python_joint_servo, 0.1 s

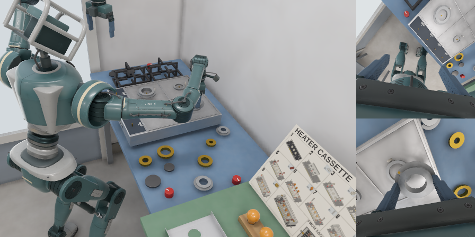R joints 81 54 -70 76 -98 101 67, 527 -387 159, -1 1 -100, -73 -69 0, 71. L joints 151 12 -109 80 -32 99 -118, 352 22 462, 0 0 -100, 0 -100 0, 110. Torso joints 343. Base. Camera -634 -951 1066, 68 38 -62, 53 -85 6
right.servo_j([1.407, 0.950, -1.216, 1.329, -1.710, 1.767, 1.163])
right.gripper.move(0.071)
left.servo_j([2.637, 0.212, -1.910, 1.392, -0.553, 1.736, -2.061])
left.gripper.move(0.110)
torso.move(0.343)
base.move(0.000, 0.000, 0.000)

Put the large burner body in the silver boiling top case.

right.servo_j([1.445, 0.866, -1.260, 1.230, -1.724, 1.747, 1.421])
right.gripper.move(0.062)
